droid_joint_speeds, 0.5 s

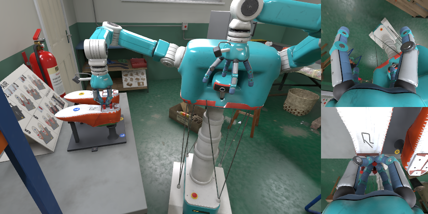R joints -46 108 49 107 -73 86 40, 332 -516 187, 0 -1 -100, -93 37 0, 5, tips 0 -9 122, 10 0 122, 0 9 122, -8 0 122. L joints 121 23 -70 82 -62 97 -2, 350 -55 326, 0 0 -100, 0 -100 0, 126, tips 0 73 123, 73 0 123, 0 -73 123, -73 0 123. Torso joints 414. Base. Camera 911 -198 535, -85 -12 -51, -16 99 2

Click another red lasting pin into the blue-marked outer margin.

[0.03, -0.01, 0.02, 0.00, 0.01, 0.05, 0.01, 0.92, 0.000, -0.035, 0.018, 0.044, 0.000, 0.027, -0.002, 0.045, 0.028, -0.043, 0.002, 0.026, 0.00, 0.01, 0.00, 0.01, 0.00, 0.00, 0.01, 0.00, 0.000, 0.000, 0.000, 0.000, 0.000, 0.000, 0.000, 0.000, 0.000, 0.000, 0.000, 0.000, 0.000, 0.000, 0.000, 0.000]
